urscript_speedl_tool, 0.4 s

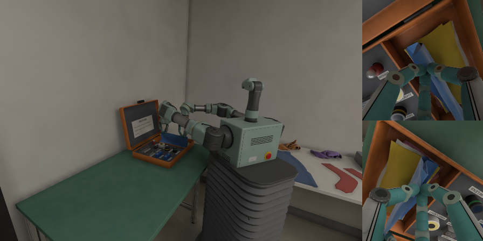R 36 502 1263, -4 100 6, -42 4 -91, 0, tips 0 -14 145, 6 0 147, -4 1 147. L -128 505 1339, -8 99 11, 42 -7 91, 2, tips 0 16 144, 4 1 147, -6 1 147. Base. Camera 622, 1 28 96, 100 -4 0

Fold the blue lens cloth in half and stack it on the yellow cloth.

speedl(in_tool([0.003, -0.024, 0.024, 0.03, -0.01, -0.03]), a=5) # right
rq_move(237) # right
set_thumb([0.000, 0.000, 0.000]) # right
set_index([0.000, 0.000, 0.000]) # right
set_middle([0.000, 0.000, 0.000]) # right
speedl(in_tool([-0.006, 0.020, 0.023, -0.05, 0.02, -0.03]), a=5) # left
rq_move(229) # left
set_thumb([0.000, 0.000, 0.000]) # left
set_index([0.000, 0.000, 0.000]) # left
set_middle([0.000, 0.000, 0.000]) # left
set_base([0.000, 0.000, 0.000])
